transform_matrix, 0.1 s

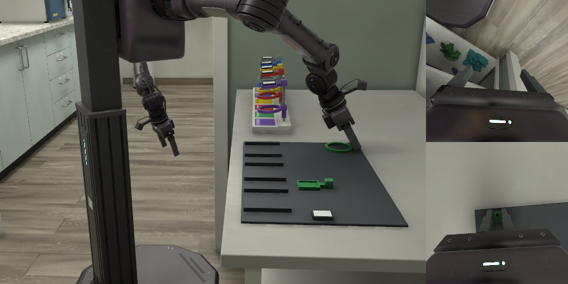R 469 -478 843, 42 -26 -87, -53 -85 0, 20. L 220 268 638, 30 0 -96, 0 100 0, 110. Base. Camera -487 -1441 1305, 44 84 -33, 88 -47 -1
right matrix: 0.735 -0.531 0.423 0.469 -0.460 -0.848 -0.265 -0.478 0.499 0.000 -0.867 0.843; gripper: 0.020
left matrix: -0.955 -0.003 0.295 0.220 -0.003 1.000 0.001 0.268 -0.295 0.000 -0.955 0.638; gripper: 0.110
base: 0.000 0.000 0.000

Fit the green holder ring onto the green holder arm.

right gripper: 0.000
left matrix: -0.956 -0.004 0.295 0.221 -0.004 1.000 0.000 0.269 -0.295 -0.001 -0.956 0.638
